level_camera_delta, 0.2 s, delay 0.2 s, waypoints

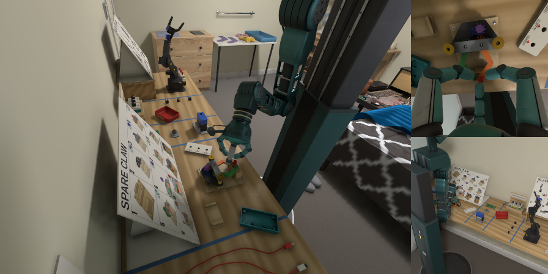R 110 485 465, -10 99 -7, 30 10 95, 23, tips 0 -20 136, 18 10 137, -17 10 137. Base. Camera 565, 3 64 77, 100 -5 0

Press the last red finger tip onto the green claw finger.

R469491496494475516501t500500500i500500500m500500500 B500500501
